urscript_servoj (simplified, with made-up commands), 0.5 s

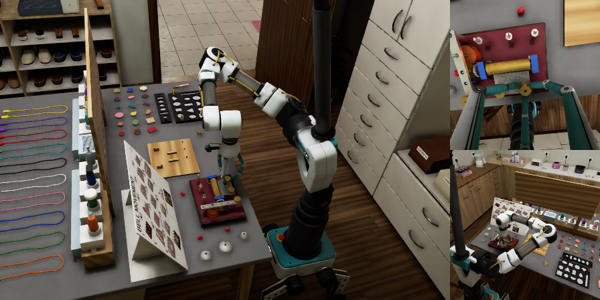R joints 132 40 -104 125 -69 81 28, 393 -73 69, -2 1 -100, -61 -80 0, 30, tips 0 -22 200, 19 11 200, -18 11 199. Torso joints 173. Base. Camera 758 982 1228, -23 -71 -67, -96 26 6
servoj([2.3124, 0.7043, -1.8217, 2.1860, -1.2034, 1.4201, 0.4859])
rq_move(211)
set_thumb([0.000, -0.022, 0.200])
set_index([0.019, 0.011, 0.200])
set_middle([-0.018, 0.011, 0.199])
set_torso([0.173])
set_base([0.000, 0.000, 0.0000])

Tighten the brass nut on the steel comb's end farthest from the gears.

servoj([2.1773, 0.7003, -1.6892, 2.1712, -1.2552, 1.5221, -0.6711])
set_index([0.019, 0.011, 0.199])
set_torso([0.176])
set_base([0.000, 0.000, -0.0001])
